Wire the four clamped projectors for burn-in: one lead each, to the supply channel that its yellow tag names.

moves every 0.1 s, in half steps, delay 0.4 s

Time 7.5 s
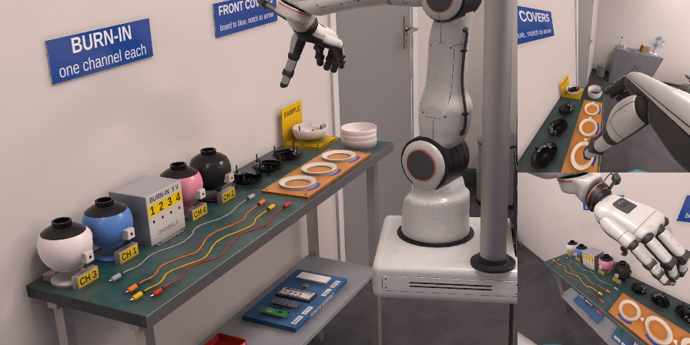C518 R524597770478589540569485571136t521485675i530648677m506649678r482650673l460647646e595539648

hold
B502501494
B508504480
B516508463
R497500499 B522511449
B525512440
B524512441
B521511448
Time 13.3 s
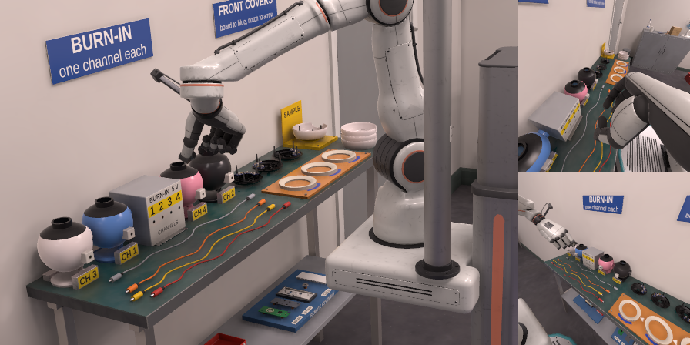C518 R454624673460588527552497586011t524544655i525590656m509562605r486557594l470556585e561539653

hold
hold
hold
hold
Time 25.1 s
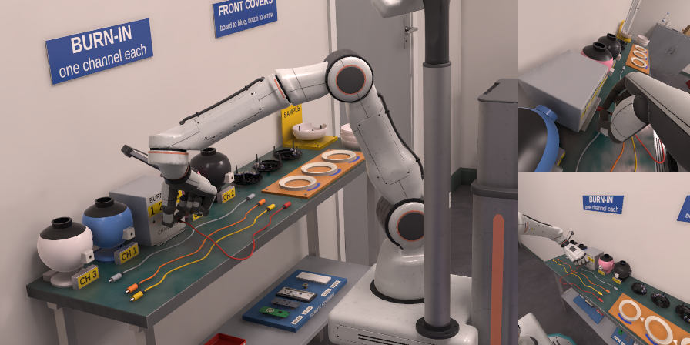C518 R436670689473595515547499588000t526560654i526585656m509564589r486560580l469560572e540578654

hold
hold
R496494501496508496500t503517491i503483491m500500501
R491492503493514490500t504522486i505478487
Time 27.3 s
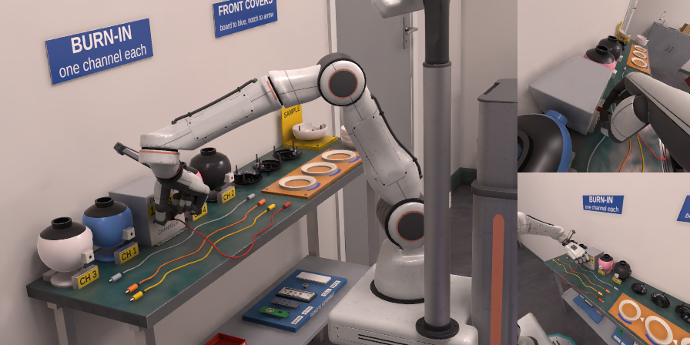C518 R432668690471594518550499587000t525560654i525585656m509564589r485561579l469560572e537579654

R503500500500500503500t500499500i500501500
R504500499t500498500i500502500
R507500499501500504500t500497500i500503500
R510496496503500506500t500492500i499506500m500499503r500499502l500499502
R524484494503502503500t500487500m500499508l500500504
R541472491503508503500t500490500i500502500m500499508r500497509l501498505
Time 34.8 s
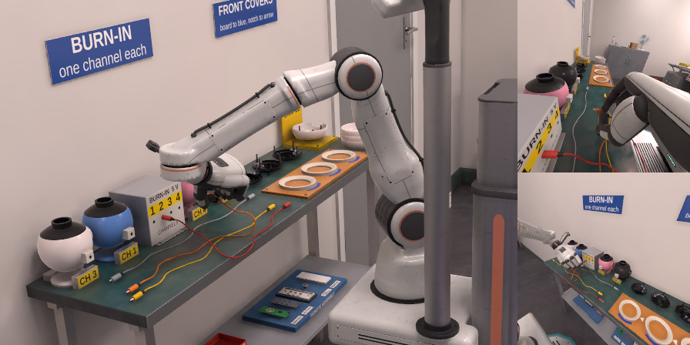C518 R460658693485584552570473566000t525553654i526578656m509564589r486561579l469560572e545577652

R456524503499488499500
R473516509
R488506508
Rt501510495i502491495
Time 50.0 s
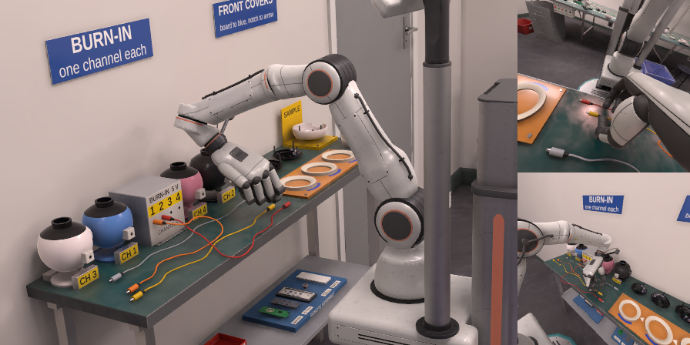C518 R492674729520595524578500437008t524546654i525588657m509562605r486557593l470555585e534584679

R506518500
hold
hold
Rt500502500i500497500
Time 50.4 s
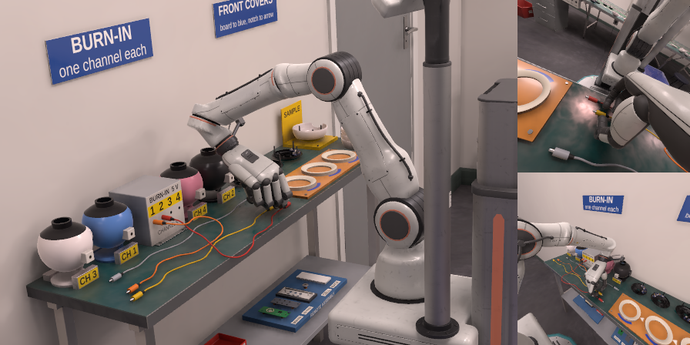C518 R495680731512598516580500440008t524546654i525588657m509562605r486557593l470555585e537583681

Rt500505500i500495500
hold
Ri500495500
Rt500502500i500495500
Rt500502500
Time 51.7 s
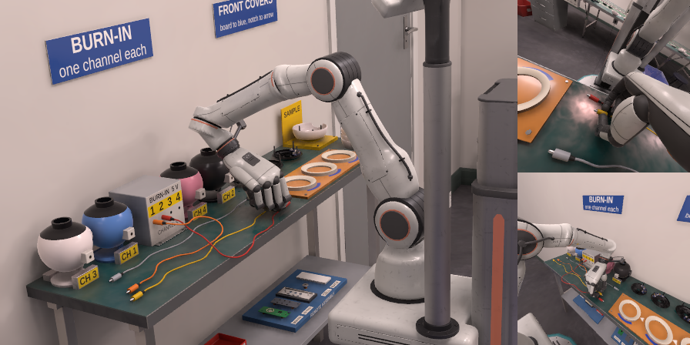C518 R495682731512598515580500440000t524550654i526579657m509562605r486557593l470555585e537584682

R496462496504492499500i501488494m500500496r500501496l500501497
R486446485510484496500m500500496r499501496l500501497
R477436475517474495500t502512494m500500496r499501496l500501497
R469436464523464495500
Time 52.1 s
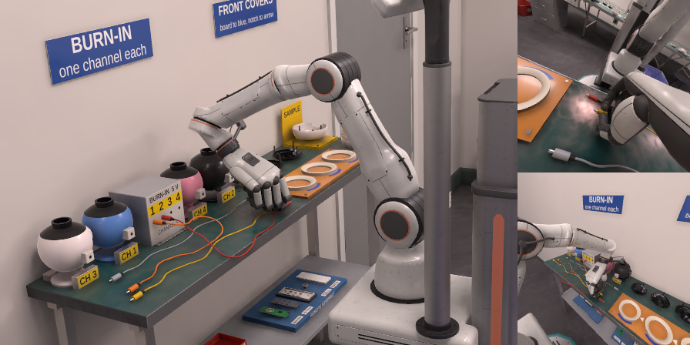C518 R495682731512598515580499440000t525553654i528578656m509562599r486557589l470557580e537584682

R463444458526456498500m500501496r500501497l500501497
R460456455525452501500
R462464453523452504500
R463472452517450506500m500502499r500502498l500501499
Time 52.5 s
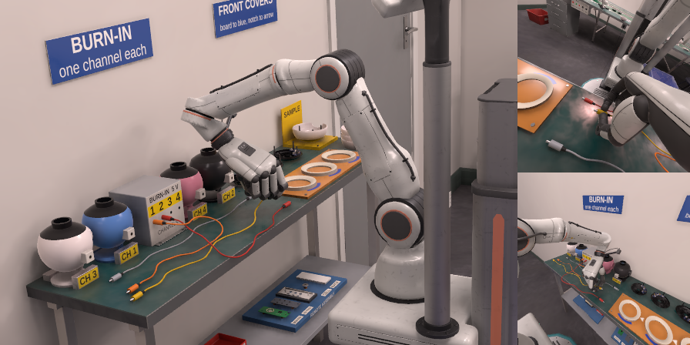C518 R492671729511596524587502450000t524553654i527578656m509562594r486558584l470558576e539581676

R465478451511448509500
R465486451505446511500
R466492452502448511500
R466498452500448511500
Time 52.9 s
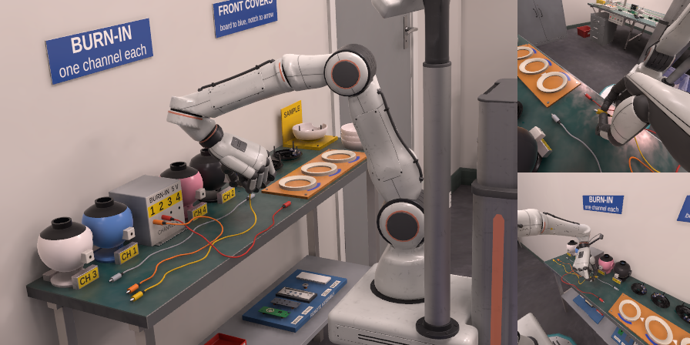C518 R482660721499590543598509485000t524553654i527578656m509563590r486559581l469559573e546577664

R463504452497446511500
R462508456494446511500
R459512459493446510500
R453518462491446508500
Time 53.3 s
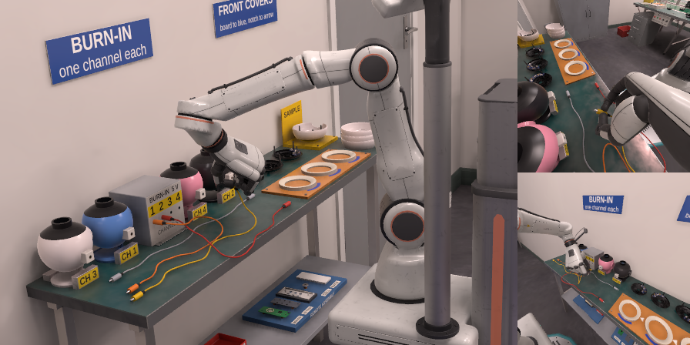C518 R473657710475586544596515525000t524553654i527578656m509564589r486561579l469560573e558573658

R450522467490448507500
R444528478491452505500
R441532492493460504500
R450528505494476503500
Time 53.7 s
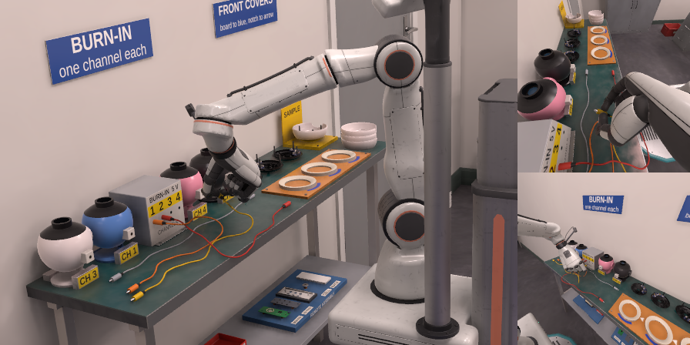C518 R463659699454585526576523561000t524553654i527578656m509564589r486561579l469560573e569572656

R463520513497490503500
R481510512
R496504507499500501500
hold
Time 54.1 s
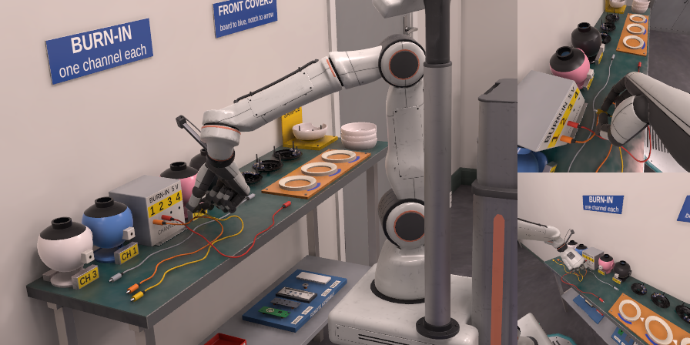C518 R450666692446584503550529582000t524553654i527578656m509564589r486561579l469560573e569572656

R503498503
R500498503500500500500
R491498508496496493500
R482498516491494484500
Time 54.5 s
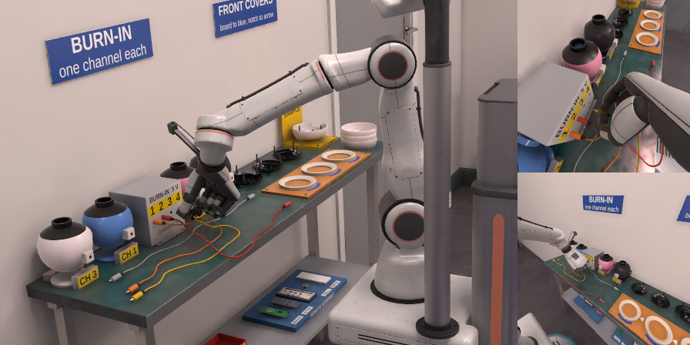C518 R444669693445584499546530584000t524553654i527578656m509564589r486561579l469560573e565573657

R481498518491492481500
R482498516491494484500
R485498514495496491500
R487498509
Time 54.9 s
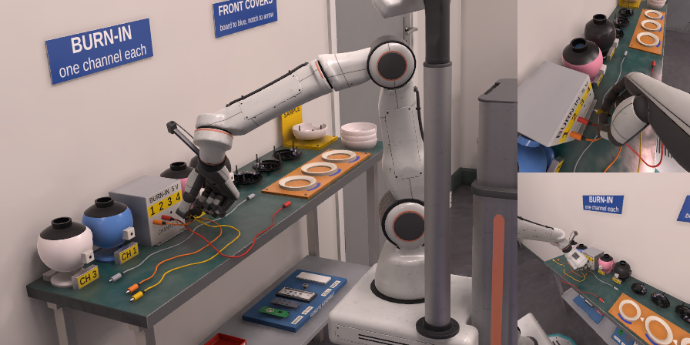C518 R444669694447585498545530584000t524553654i527578656m509564589r486561579l469560573e564573657

R491496505
R493494504
hold
R496496501
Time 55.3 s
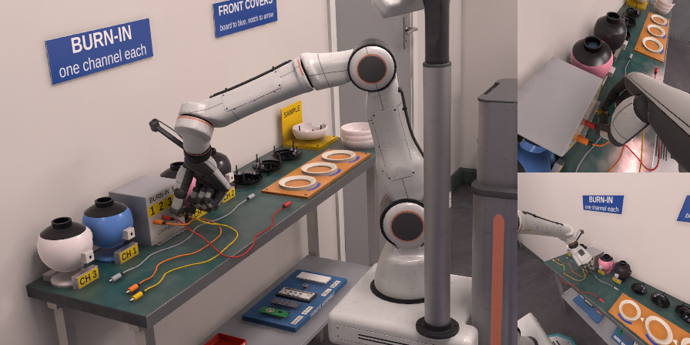C518 R440669697458590490545531584000t524553654i527578656m509564589r486561579l469560573e555574659

hold
hold
R501498501
R504500502
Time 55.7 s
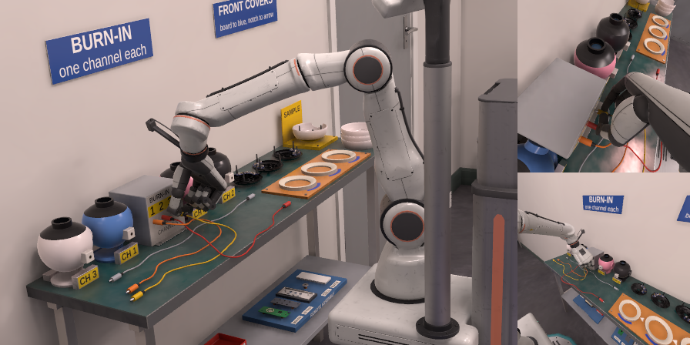C518 R439669698458590490545531584000t523553654i527578656m509564589r486561579l469560573e553574659

R509500497
R513500493
R516498491
R517498492
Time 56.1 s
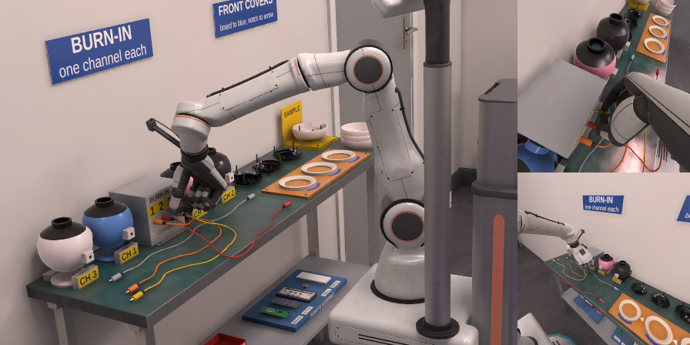C518 R439669698457590490545531584000t523553654i527578656m509564589r486561579l469560573e554574659

hold
R504498499
hold
hold
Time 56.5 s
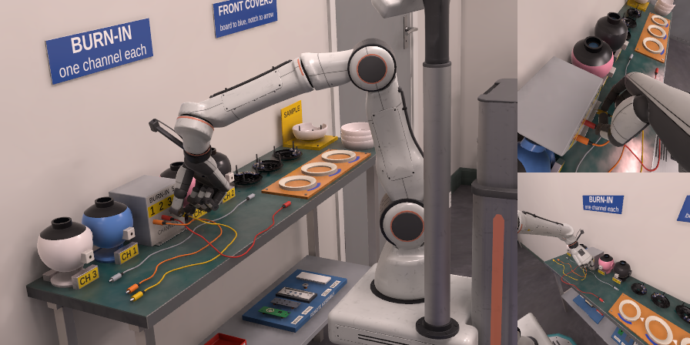C518 R441669696457590490545531584000t524553654i527578656m509564589r486561579l469560573e556574659

R496498504500502500500
R488496508
R487496509500502500500
R488498508
R490498507
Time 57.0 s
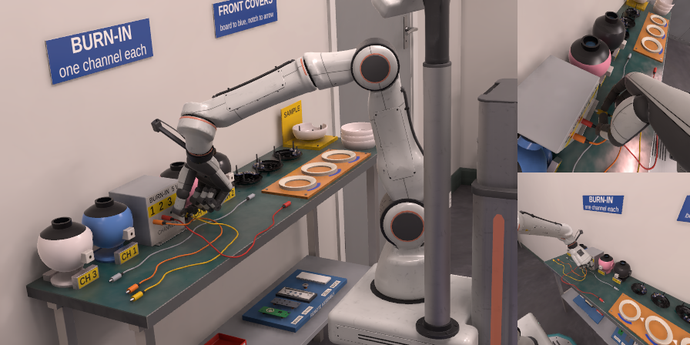C518 R442669696457590490545531584000t524553654i527578656m509564589r486561579l469560573e557574658

R493496504
hold
R496496501
hold
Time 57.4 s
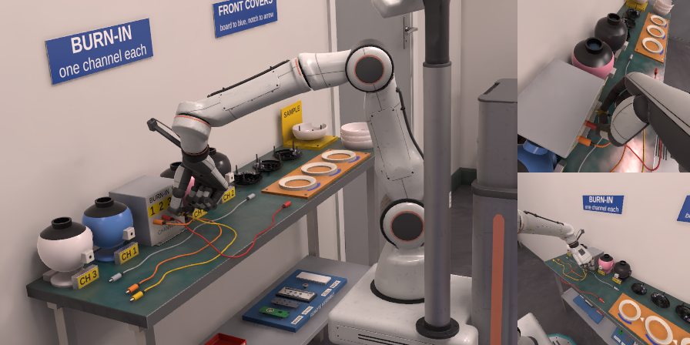C518 R439668697457590491546530583000t524553654i527578656m509564589r486561579l469560573e554574659

hold
R494496503
R494498505
hold
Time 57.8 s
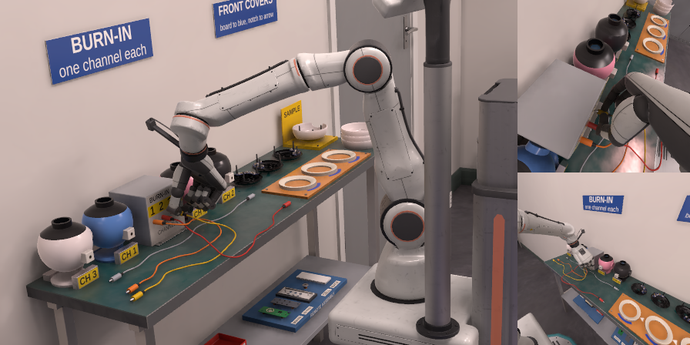C518 R439668698457590491546530583000t523553654i527578656m509564589r486561579l469560573e553574659

hold
R494496503
hold
hold
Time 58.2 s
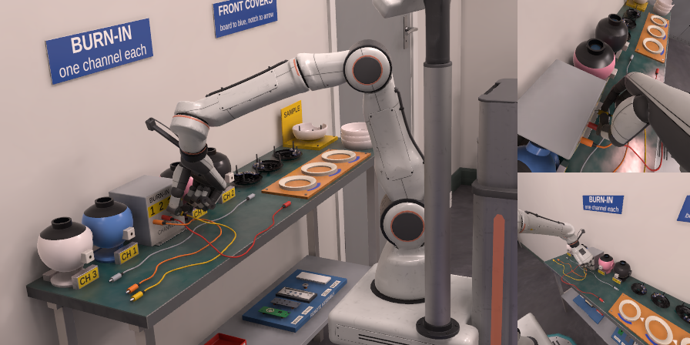C518 R438668698457590491546530583000t522553654i527578656m509564589r486561579l469560573e553574659

R499498501
R504500499
R509500495
R513500493
R516498491
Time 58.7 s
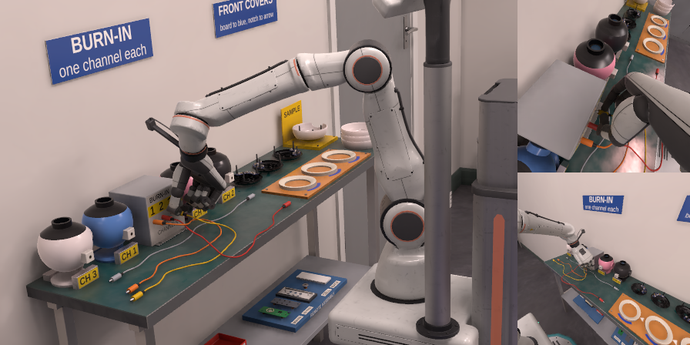C518 R438668698457590491546530583000t522553654i527578656m509564589r486561579l469560573e553574659

R516498491
R511498495
hold
hold
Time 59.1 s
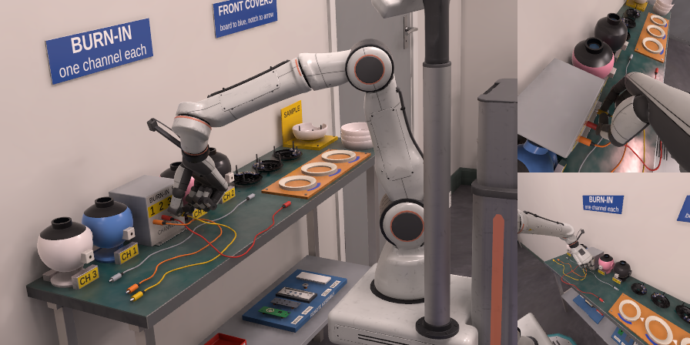C518 R440669697457590491546530583000t523553654i527578656m509564589r486561579l469560573e555574659

hold
R494492503500498500500
R487488507
R486490508500498500500
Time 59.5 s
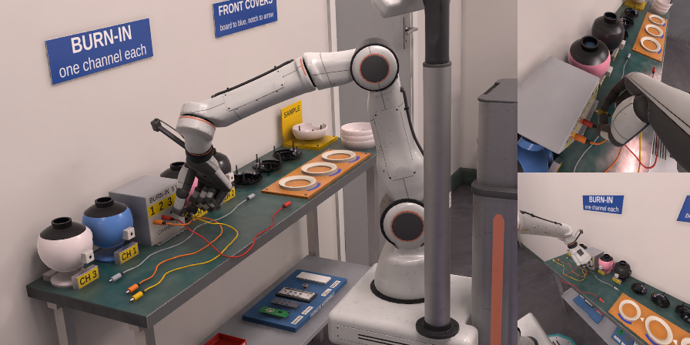C518 R442668696457590491546530583000t523553654i527578656m509564589r486561579l469560573e557574658

R488496508
R490496507
R493496504
hold
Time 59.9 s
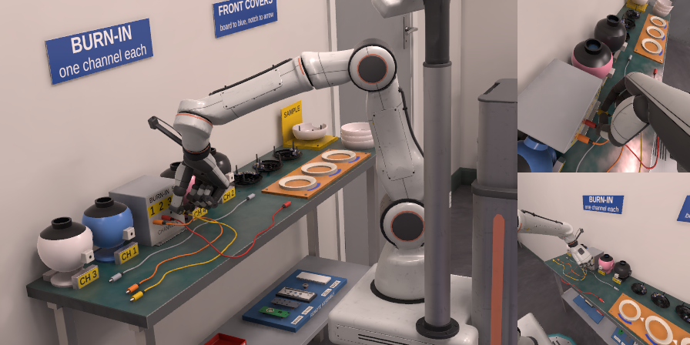C518 R440667697457590490545530584000t523553654i527578656m509564589r486561579l469560573e556574659

hold
R494496503
R493496504
R494496505
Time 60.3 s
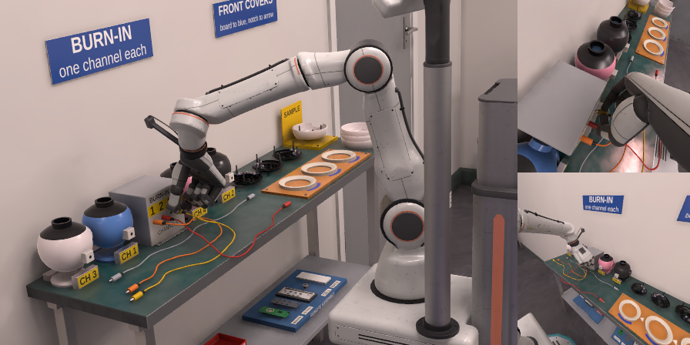C518 R438667697458590490545530584000t523553654i527578656m509564589r486561579l469560573e553574659

hold
Rt506512494
hold
hold
R499498501
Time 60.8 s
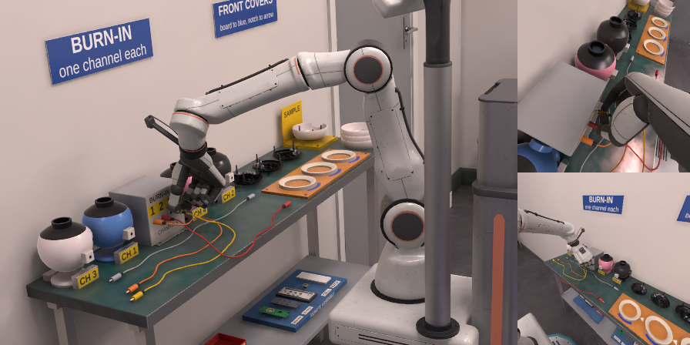C518 R438667698457590490545530584000t522553654i527578656m509564589r486561579l469560573e553574659

R501498499
R507498496
R511498495
R516500491
R516500491
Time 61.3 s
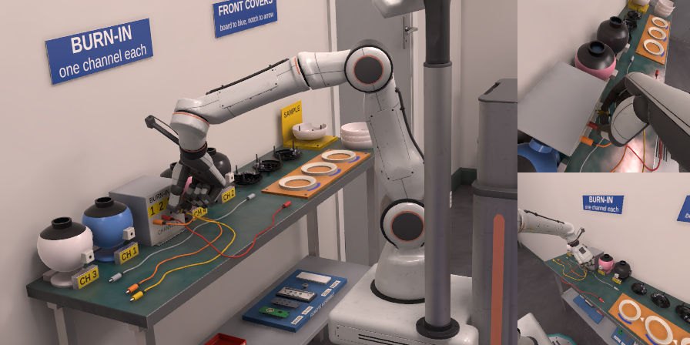C518 R438667698457590490545530584000t522553654i527578656m509564589r486561579l469560573e554574659

R511498495
hold
R501498501499500499500
hold
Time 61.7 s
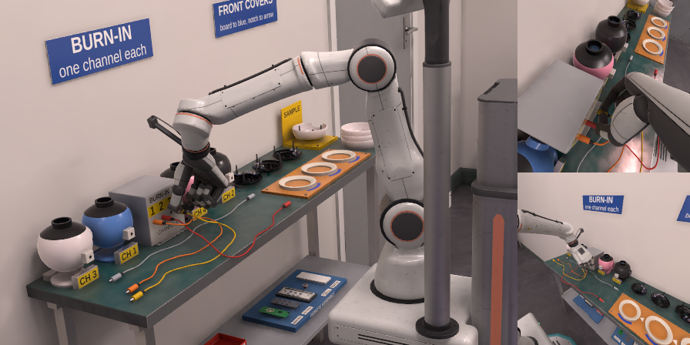C518 R440667696457590490545530584000t525553654i527578656m509564589r486561579l469560573e556574659

hold
R498506504
R494512511
R490510512
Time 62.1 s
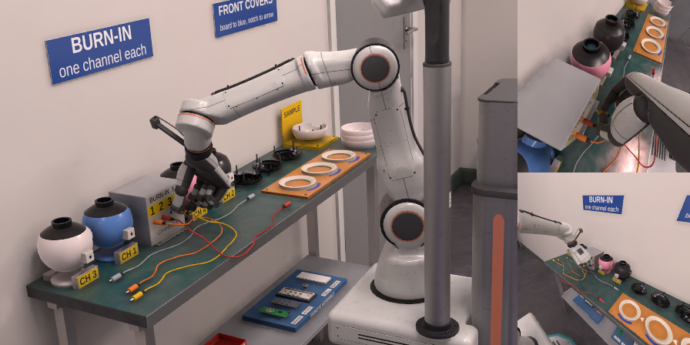C518 R441667696458590490545530584000t525553654i527578656m509564589r486561579l469560573e557574658

R490502510
R491496505
R493494504
hold
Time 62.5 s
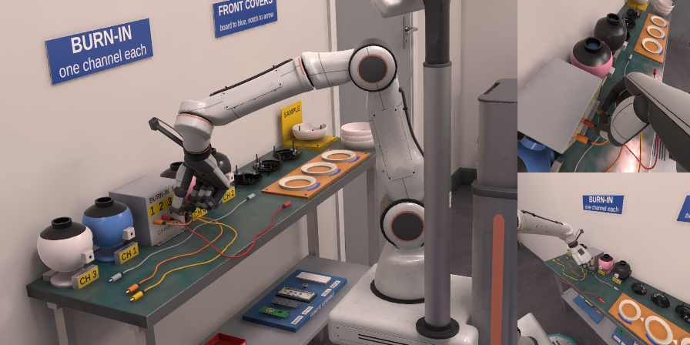C518 R440668697458590490545530584000t525553654i527578656m509564589r486561579l469560573e555574659

hold
R499498501
R500500500
R506500497
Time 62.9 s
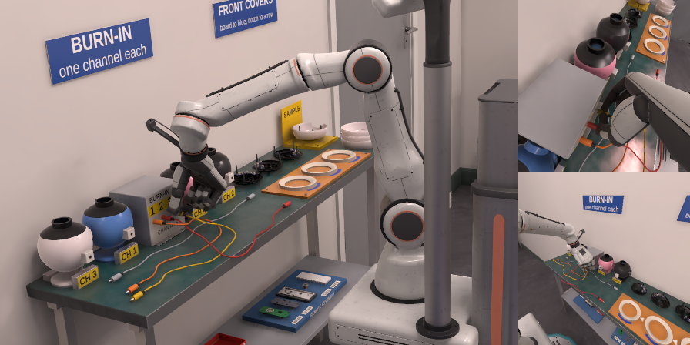C518 R439669698458590490545531584000t524553654i527578656m509564589r486561579l469560573e553574659

R511498495
R516498491
R516498491
R511498495
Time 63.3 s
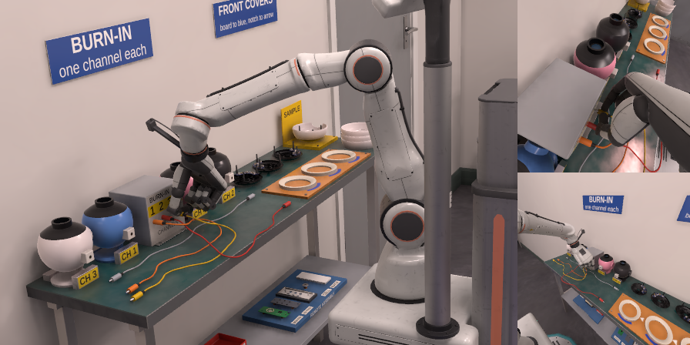C518 R439669698458590490545531584000t524553654i527578656m509564589r486561579l469560573e553574659

hold
hold
R494496503
R489492505
